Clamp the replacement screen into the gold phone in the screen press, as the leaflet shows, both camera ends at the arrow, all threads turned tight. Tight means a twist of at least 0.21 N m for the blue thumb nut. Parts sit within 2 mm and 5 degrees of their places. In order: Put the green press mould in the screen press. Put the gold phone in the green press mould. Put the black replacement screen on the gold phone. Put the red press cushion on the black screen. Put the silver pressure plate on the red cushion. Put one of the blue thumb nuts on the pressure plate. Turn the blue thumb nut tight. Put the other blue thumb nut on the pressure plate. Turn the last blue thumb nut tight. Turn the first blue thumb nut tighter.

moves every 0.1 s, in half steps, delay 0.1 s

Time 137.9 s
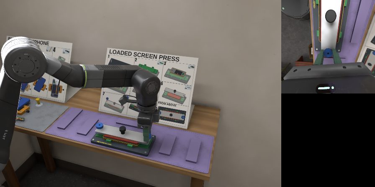C531 R502658426500600500530500595028e420564399

R497498500500606500500
R497498500500608500500
R497498500500608500500
R496498499500606500500
R496498499500606500500
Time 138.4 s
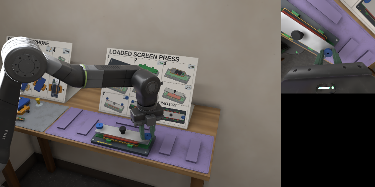C531 R502658427500600500599500515028e420564399

R496498499500606500500
R496498499500606500500
R496498499500608500500
R496498499500608500500
R496498499500606500500
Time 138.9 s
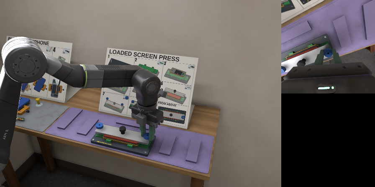C531 R502659426500600500564500423028e420564399

R496498499500606500500
R494498500500606500500
R494498500500606500500
R494498500500608500500
R494498500500608500500
